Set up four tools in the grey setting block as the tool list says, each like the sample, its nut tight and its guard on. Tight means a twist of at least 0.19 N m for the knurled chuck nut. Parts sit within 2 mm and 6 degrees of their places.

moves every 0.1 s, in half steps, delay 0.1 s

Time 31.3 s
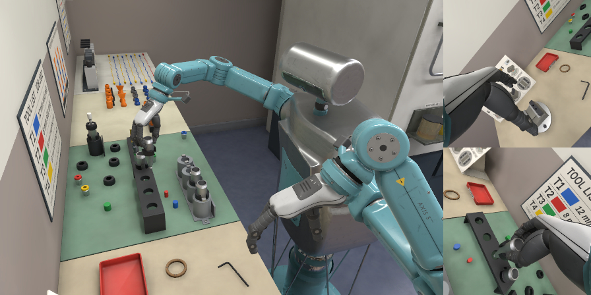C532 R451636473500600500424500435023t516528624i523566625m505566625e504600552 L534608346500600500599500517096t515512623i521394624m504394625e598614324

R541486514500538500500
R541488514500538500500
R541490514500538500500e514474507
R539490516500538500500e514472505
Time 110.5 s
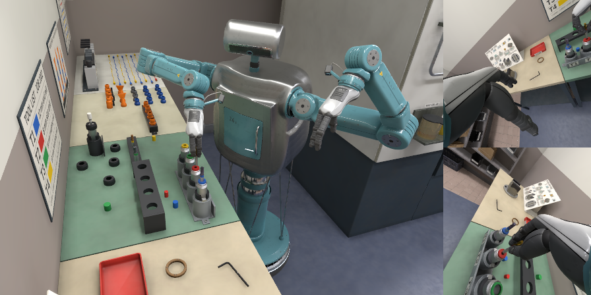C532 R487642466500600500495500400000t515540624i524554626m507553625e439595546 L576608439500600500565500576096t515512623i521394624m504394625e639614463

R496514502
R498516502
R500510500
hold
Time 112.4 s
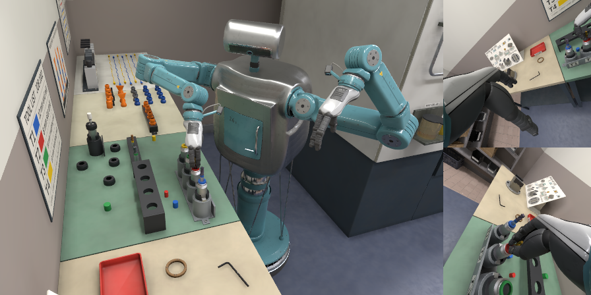C532 R487652467500600500495500400000t515540624i524554625m506554625e437600545 L576608439500600500565500576096t515512623i521394624m504394625e639614463

Rt500491500i501507500m500510500
Rt500492500i500507500
hold
Rm500501500
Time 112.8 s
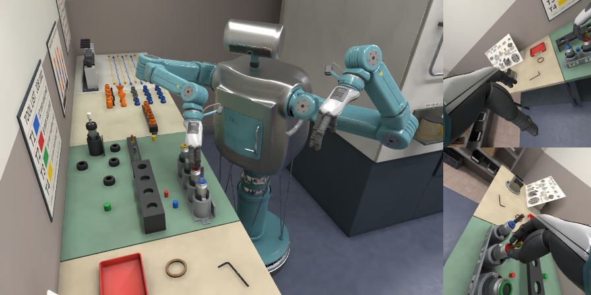C532 R487652467500600500495500400017t515531624i524563625m506563625e437600545 L576608439500600500565500576096t515512623i521394624m504394625e639614463

R500494500t500496500i500504500m500504500
R500484500t500496500i500504500
R500468500e506476504
R500448500
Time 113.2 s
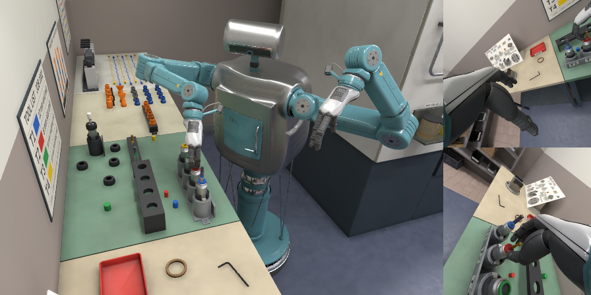C532 R487650467500600500495500400024t515528624i524566625m506567625e438598545 L576608439500600500565500576096t515512623i521394624m504394625e640614463

R496442506
R486452511
R469470523
R450484536
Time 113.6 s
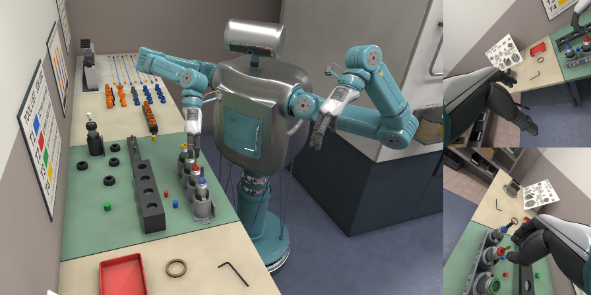C532 R485639468500600500495500400026t515527624i524567625m506567625e436594549 L576608439500600500565500576096t515512623i521394624m504394625e639614463

R434496549500502500500
R420506559e451510578
R413514564
R413518564502502500500
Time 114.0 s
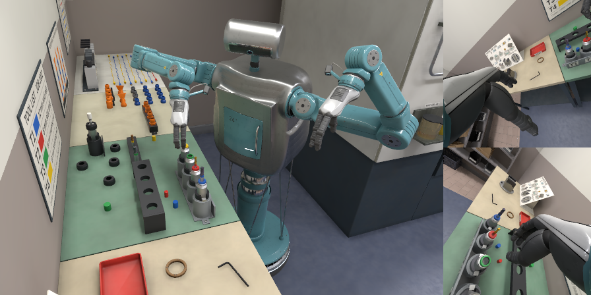C532 R470639479500600499494499400026t515527624i524567625m506567625e426596565 L576608439500600500565500576096t515512623i521394624m504394625e639614463

R413524564
R413526562
R415526563500502500500e476528593
R417528563e484530589
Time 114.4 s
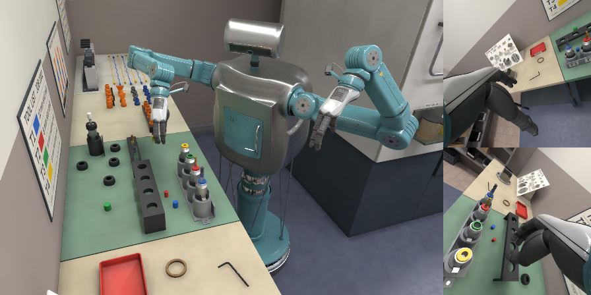C532 R450645494500600499493499400026t515527624i524567625m506567625e419603584 L576608439500600500565500576096t515512623i521394624m504394625e639614463

R417532563e490532588
R417538561502502500500e497530580
R422542557
R432542549
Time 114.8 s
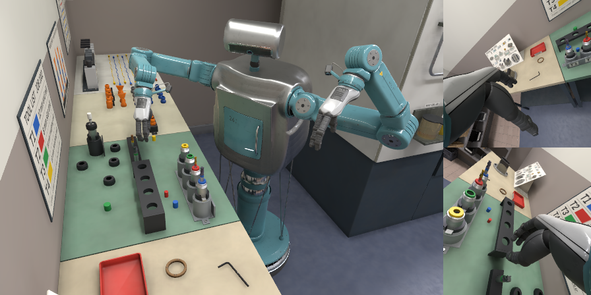C532 R434651506500600500492500400026t515527624i524567625m506567625e418610602 L576608439500600500565500576096t515512623i521394624m504394625e639614463

R450544538
R471544523
R488536509500502500500
R496522502
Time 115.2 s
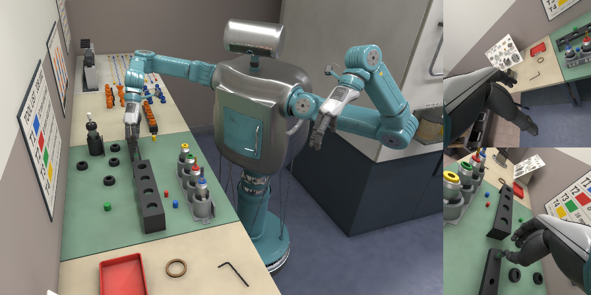C532 R425661512500600500491500400026t515527624i524567625m506567625e419615609 L576608439500600500565500576096t515512623i521394624m504394625e640614463

R500510500
hold
hold
hold
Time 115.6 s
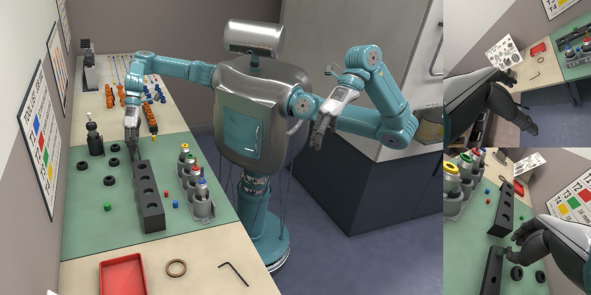C532 R425662512500600500491500400026t515527624i524567625m506567625e419615609 L576608439500600500565500576096t515512623i521394624m504394625e640614463

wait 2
R498512500
R498524498
R498542500
R500554500
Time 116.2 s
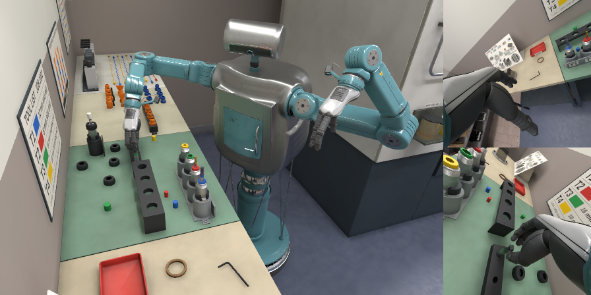C532 R425667512500600500491500400026t515527624i524567625m506567625e419617608 L576608439500600500565500576096t515512623i521394624m504394625e640614463

R500556500
R500548500t500503500i500497500m500497500
R500532500t500505500i500495500m500495500
R500516500i500494500m500495500
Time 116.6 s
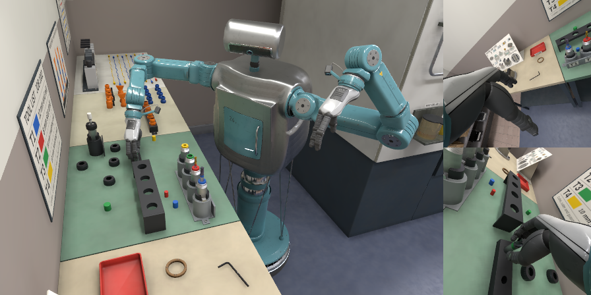C532 R425677512500600500491500400019t515530624i524564626m506564625e419620608 L576608439500600500565500576096t515512623i521394624m504394625e640614463

R500506500t500504500m500495500
Rm500499499
Rt500506499i499497499m500497499
Rt500503500i500497500m500497500
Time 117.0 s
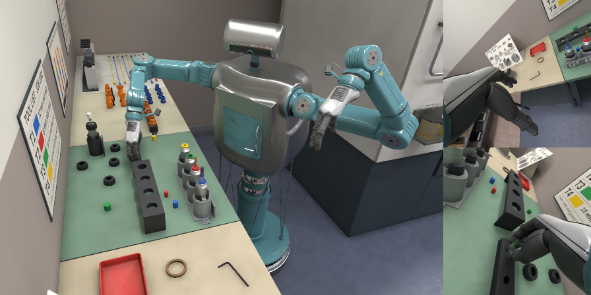C532 R425678512500600500491500400011t515534624i524560625m506560625e419621608 L576608439500600500565500576096t515512623i521394624m504394625e640614463

Rt500503500i500497500
Rt500499500i500499500m500501500
Rt500504499i499498499m500500499
Rt501509497i499496498m500497498
Rt501512496i499495498m500495498
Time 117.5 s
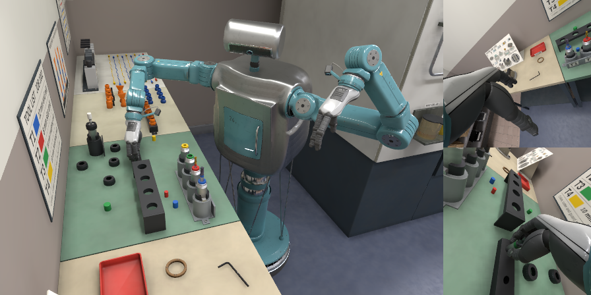C532 R425678512500600500491500400011t515534624i524559625m506560625e419621608 L576608439500600500565500576096t515512623i521394624m504394625e640614463

Rt501509498m500497499
Rt501508498m500496499
hold
Rt501509497
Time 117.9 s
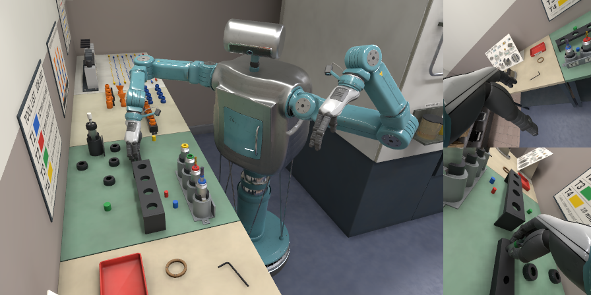C532 R425678512500600500491500400009t515536624i524559625m506559625e419621608 L576608439500600500565500576096t515512623i521394624m504394625e640614463

hold
hold
R500490500e500490500
R502478500
R502456500
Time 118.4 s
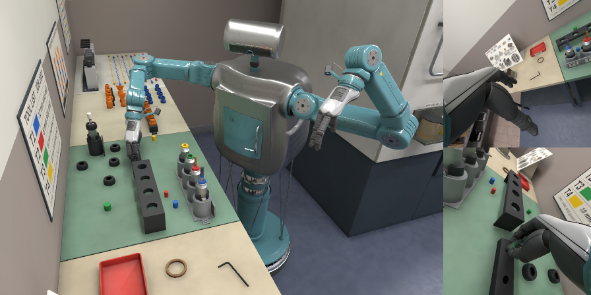C532 R425675512500600500491500400008t515536624i524559625m507559625e419619608 L576608439500600500565500576096t515512623i521394624m504394625e640614463

R502440498
R510434494i499494498
R525438487t501509497
R545440476
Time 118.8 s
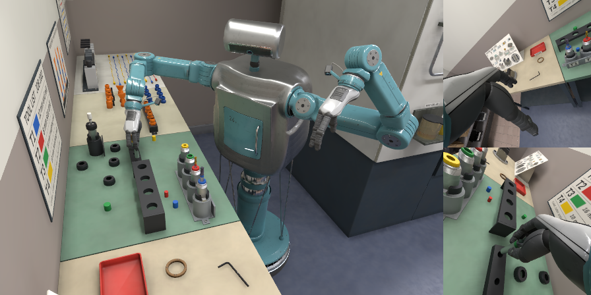C532 R427663511500600500491500400008t515536624i524559625m507559625e419615607 L576608439500600500565500576096t515512623i521394624m504394625e639614463

R563440467e496466454
R576442461e498458442
R580446459
R584450457500502500500
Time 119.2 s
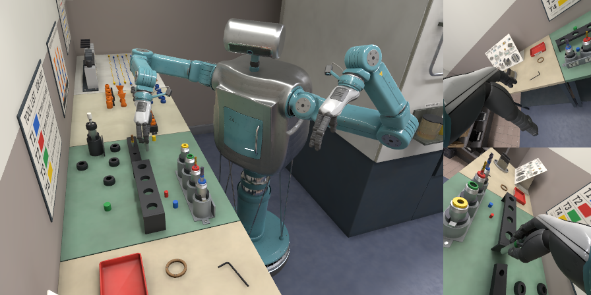C532 R444650502500600500491500400008t515536624i524559625m507559625e418608596 L576608439500600500565500576096t515512623i521394624m504394625e640614463

R586454457
R586456455
R588458456e523454421
R588462456
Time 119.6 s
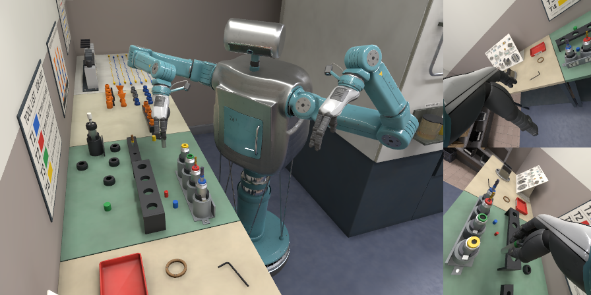C532 R462641493500600500490500401008t515536624i524559625m507559625e421599579 L576608439500600500565500576096t515512623i521394624m504394625e640614463

R588468456498502500500
R580478459
R565490467
R545506478
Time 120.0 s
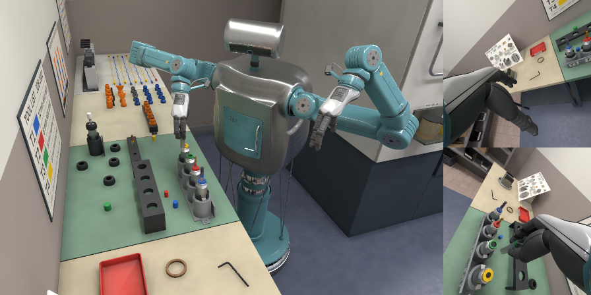C532 R478637485500600500489500401008t515536624i524559625m507559625e428593563 L576608439500600500565500576096t515512623i521394624m504394625e640614463

R529518487
R512520494
R504512498
R500506500
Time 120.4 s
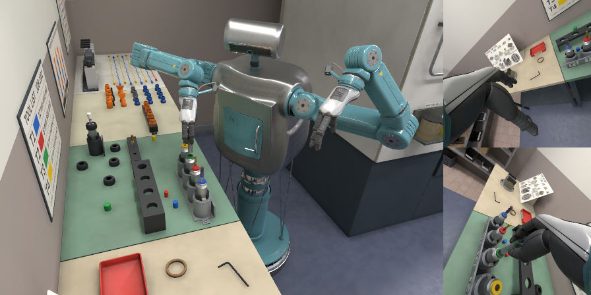C532 R481641484500600500489500401008t515536624i524559625m507559625e430594560 L576608439500600500565500576096t515512623i521394624m504394625e639614463

hold
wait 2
Rt502509497m499495498
hold
hold
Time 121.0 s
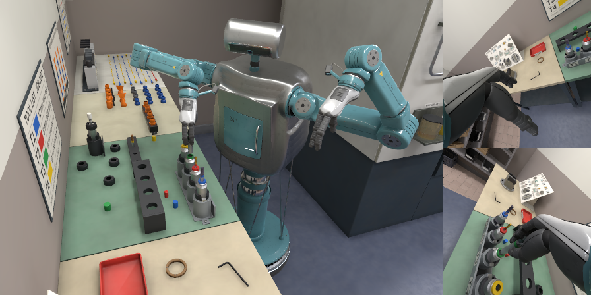C532 R480641484500600499489499401008t515536624i524559625m506558625e430594560 L576608439500600500565500576096t515512623i521394624m504394625e639614463

R498506500e502494502
R498514498
R498518498
R500518500
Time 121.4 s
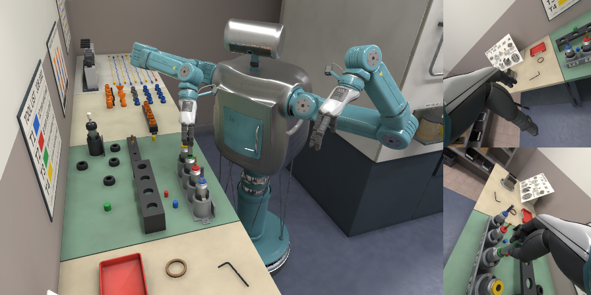C532 R480643484500600499489499401008t516536624i524559625m506558624e430594560 L576608439500600500565500576096t515512623i521394624m504394625e640614463

hold
hold
hold
R500510500
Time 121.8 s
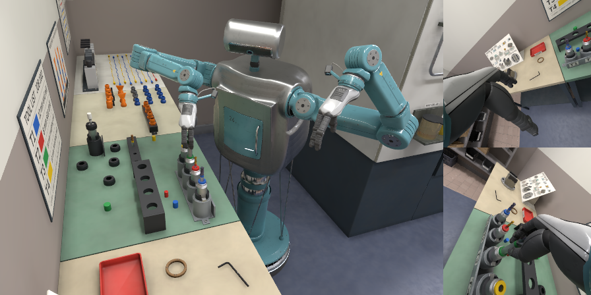C532 R480645484500600499489499401008t516536624i524559625m506558624e429595560 L576608439500600500565500576096t515512623i521394624m504394625e640614463

R500522500
R502530502
R502530502
R502524500
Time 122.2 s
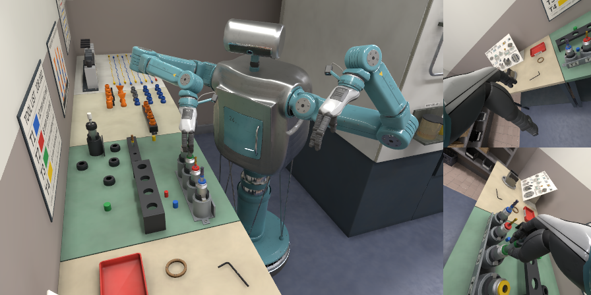C532 R480650484500600499489499401008t516536624i524559625m506558624e429598559 L576608439500600500565500576096t515512623i521394624m504394625e640614463

R500514500
R500506500
hold
R500500500
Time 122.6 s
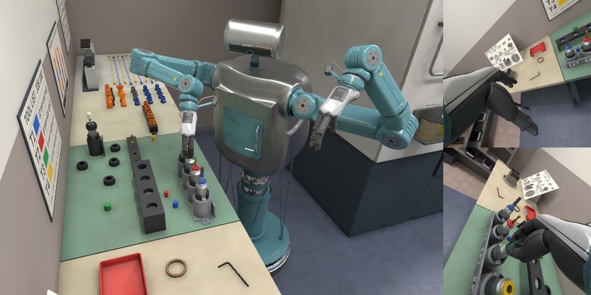C532 R480652484500600499489499401007t516536624i524559625m506558624e428599558 L576608439500600500565500576096t515512623i521394624m504394625e640614463

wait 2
Rt500505499i499497499m500499499
R500498500t500500501i500499500m500499500
Rt500499500i500501500m500501500
Rt500499499i500502500m500502500
Rt500498499i500503500m500503500
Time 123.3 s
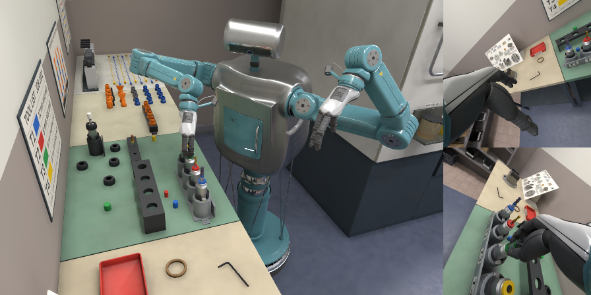C532 R480652484500600499489499401010t515534624i524560625m506558625e428599558 L576608439500600500565500576096t515512623i521394624m504394625e639614463

Rt500497500i500503500m500503500
Rt500494500i500505500m500507500
Rt500494501
Rm501505501
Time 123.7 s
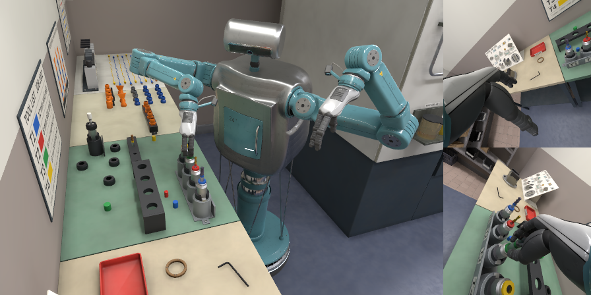C532 R480652484500600499489499401022t515529624i524566625m506565624e428599558 L576608439500600500565500576096t515512623i521394624m504394625e640614463

hold
R500494500t500499500
R500484500
R500466500
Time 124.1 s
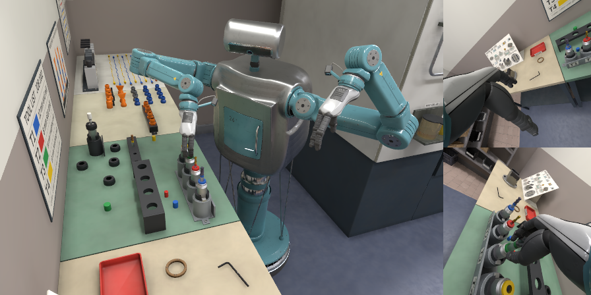C532 R480651484500600499489499401025t515527624i524567625m507567625e429599559 L576608439500600500565500576096t515512623i521394624m504394625e639614463

R500446500502500500500
R500430500
R500426500e512462508
R494436506e507466516
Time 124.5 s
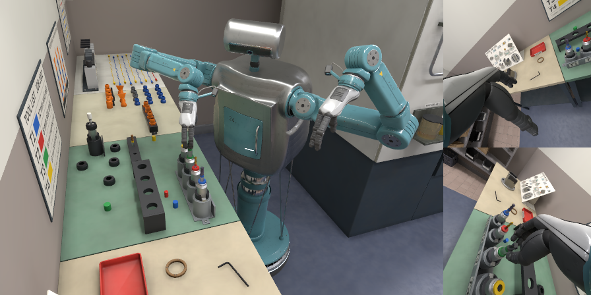C532 R480637484500600500489500401025t515527624i524567625m507567625e430592560 L576608439500600500565500576096t515512623i521394624m504394625e640614463

R483456515
R467480531t500502500i499499500m500499500
R448496544t500506499i499497499m500497499
R434508557t500502500i500499500m500499500
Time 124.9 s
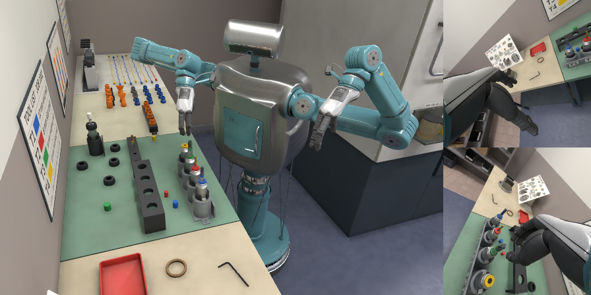C532 R474632490500600500489500401022t515529624i524566625m507566625e427591569 L576608439500600500565500576096t515512623i521394624m504394625e639614463

R425518565t500505499i500498500m500497499e462530595
R421526567t500499500i500499500m500499500e468534601
R421528567t500502500i500499500
R421530569t500498500
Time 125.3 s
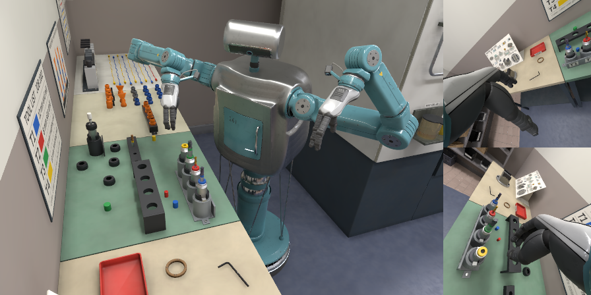C532 R458636504500600500489500401018t515531624i524564625m507564625e420599589 L576608439500600500565500576096t515512623i521394624m504394625e639614463

R421532569
R423534567t500498500
R423536567
R423536565
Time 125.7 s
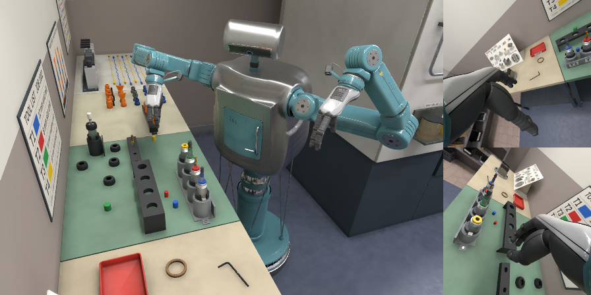C532 R443642516500600500489500401020t515530624i524564625m507565625e420609610 L576608439500600500565500576096t515512623i521394624m504394625e639614463

R423538565
R425542565
R425546565
R430548559
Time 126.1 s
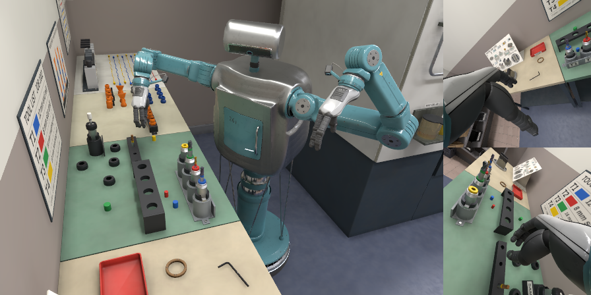C532 R425652532500600500489500401020t515530624i524564625m507565625e425617627 L576608439500600500565500576096t515512623i521394624m504394625e639614463

R438548553
R454548540
R473546523
R488536509
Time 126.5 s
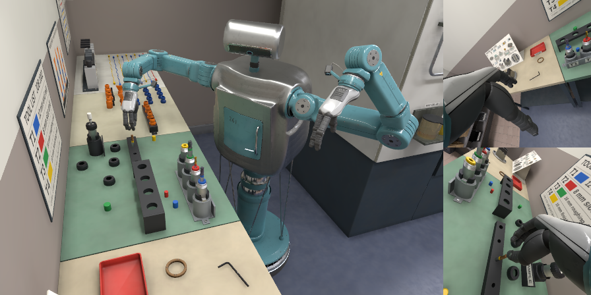C532 R416661540500600500489500401020t515530624i524564625m507565625e430620635 L576608439500600500565500576096t515512623i521394624m504394625e639614463

R496522504
R500510500
hold
hold
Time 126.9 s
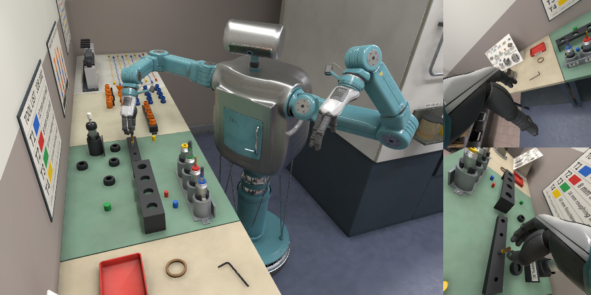C532 R415665541500600500489500401020t515530624i524564625m507565625e430620635 L576608439500600500565500576096t515512623i521394624m504394625e640614463

hold
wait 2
R500508500
R500518500
R500534500
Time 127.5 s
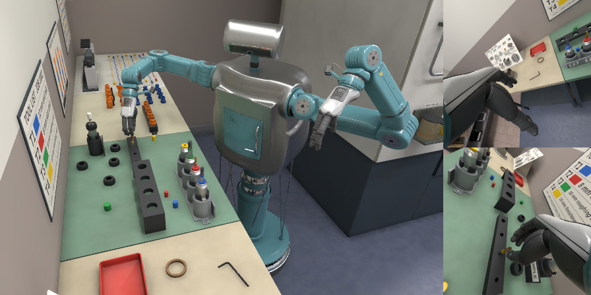C532 R415668541500600500489500401020t515530624i524564625m507565625e430620635 L576608439500600500565500576096t515512623i521394624m504394625e640614463

R500542500
R500544500
R500538500t500501500i500498500m500498500
R500528500i500499500m499500500
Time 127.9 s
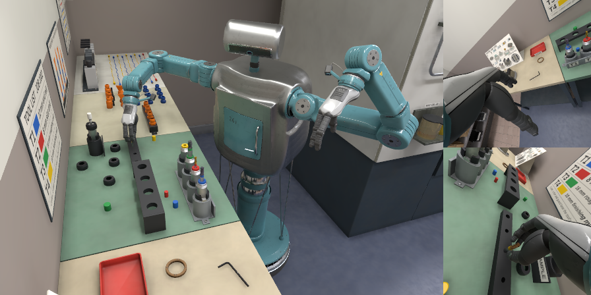C532 R415676541500600500489500401019t515530624i524563625m507564625e430621635 L576608439500600500565500576096t515512623i521394624m504394625e639614463

R500516500t500505499i500498499m500498499
Rt500503500i500497500m500497500
Rt500501500i500499500m500499500
Rt500499501m500500501
Rt500502501i500496501m500496501
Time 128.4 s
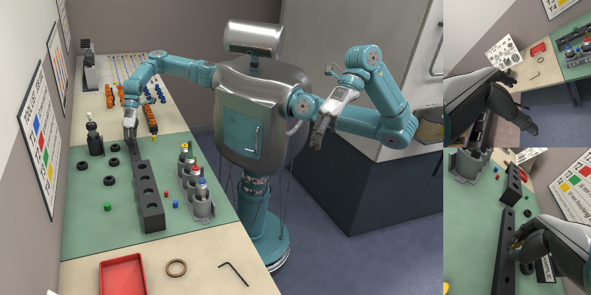C532 R415678541500600500489500401015t515532624i524561625m506562625e430622635 L576608439500600500565500576096t515512623i521394624m504394625e639614463

Ri500496500
Rt500505500i500495500m500495500
Rt500505500i500494500m500494500
Rt500505500i500495500m500494500
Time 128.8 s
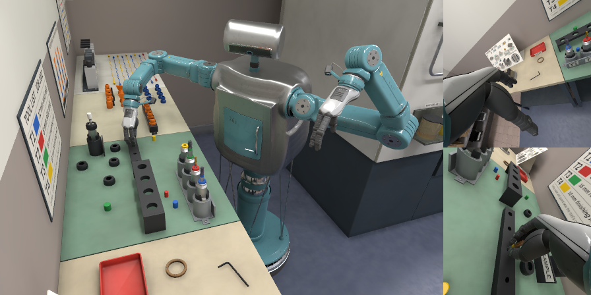C532 R415678541500600500489500401004t515537625i524555626m506556626e430622635 L576608439500600500565500576096t515512623i521394624m504394625e639614463

Rt500505500i500494500m500494500
Rt500504499i499498499m500499499
Rt500508497i499497498m500498497
Rt500506497i499498498
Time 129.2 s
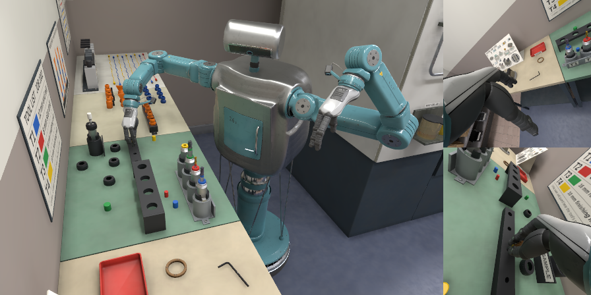C532 R415678541500600500489500401001t514537625i524551626m507555625e430621635 L576608439500600500565500576096t515512623i521394624m504394625e639614463

Ri500501499
Rt502505498i500502499m500498499
Rt502506498
Ri500500499
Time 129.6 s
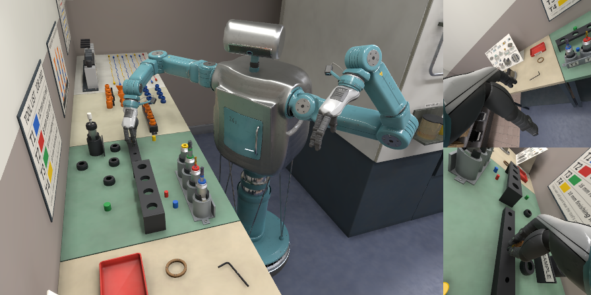C532 R415678541500600500489500401002t515538624i524554626m507555625e430622635 L576608439500600500565500576096t515512623i521394624m504394625e640614463

hold
Rt500504499i499497499
R500494500
R500484500
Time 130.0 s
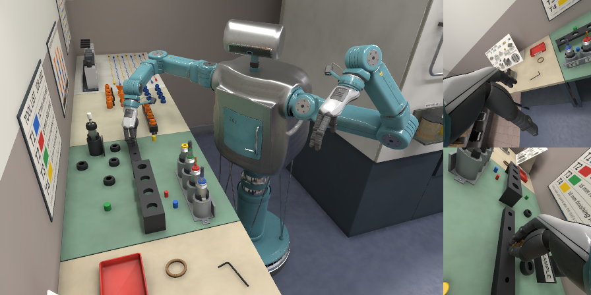C532 R415677541500600500489500401002t516538624i524554626m507555625e430621635 L576608439500600500565500576096t515512623i521394624m504394625e639614463

R500464500
R500442500
R508432494500498500500
R525436485
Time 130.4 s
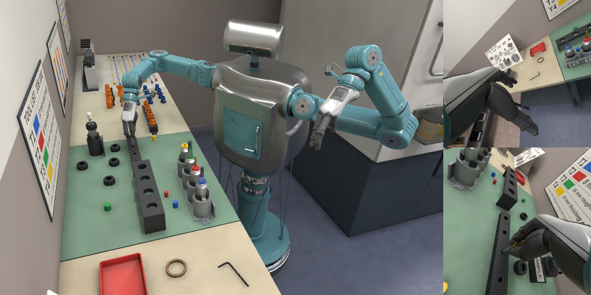C532 R415667540500600500490500401002t515538624i524554626m507555625e430620635 L576608439500600500565500576096t515512623i521394624m504394625e639614463

R543442472500496500500t500505499
R562444459500494500500e478480463
R578446447500494500500e472472449
R584448443500494498500t501506498e468470439
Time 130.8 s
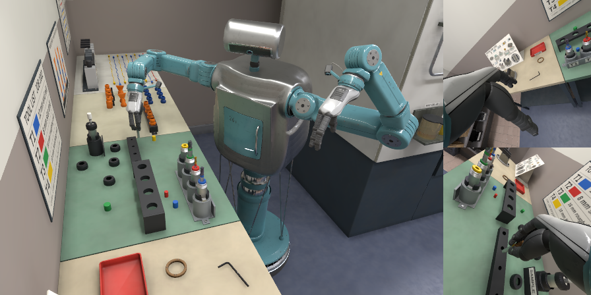C532 R427655532500600500493500400002t515538624i524554626m507555625e426617628 L576608439500600500565500576096t515512623i521394624m504394625e640614463

R586454442500492498500i499497499m499497499e469466429
R586456442500492500500
R588456442500492500500
R590460442500494500500
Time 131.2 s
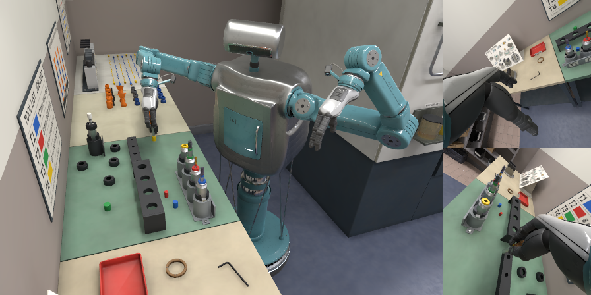C532 R446645520500600500498500400001t516539624i524554626m506555625e420609611 L576608439500600500565500576096t515512623i521394624m504394625e640614463

R591466440498492500500
R591470438498492498500
R586474442500492498500e508456402
R580482447500494500500
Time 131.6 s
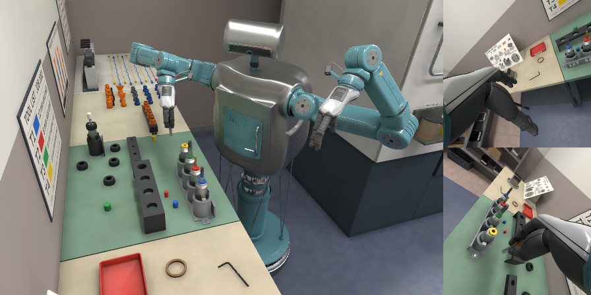C532 R465639507500600500504500400001t516539624i524554626m506555625e420600590 L576608439500600500565500576096t515512623i521394624m504394625e640614463

R562500459498496500500
R541516474498496500500
R521522487
R508516494
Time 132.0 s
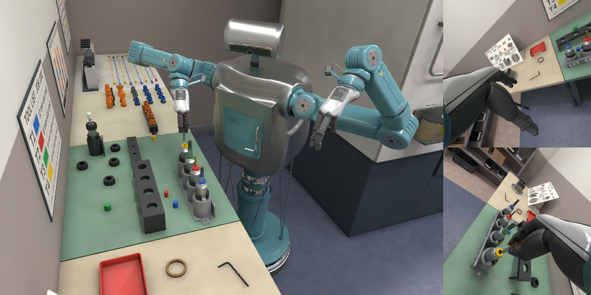C532 R474641501499600500506500400001t516539624i524554626m506555625e422597578 L576608439500600500565500576096t515512623i521394624m504394625e639614463

R502508498
R500504500t500505499
hold
hold
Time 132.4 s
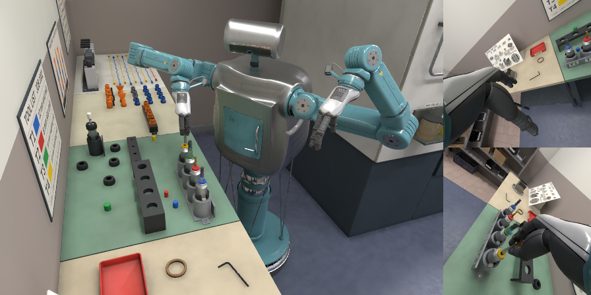C532 R475642501500600500506500400001t515538624i524554626m506555625e422598578 L576608439500600500565500576096t515512623i521394624m504394625e640614463

hold
hold
R498504502
R496508502
R496514502
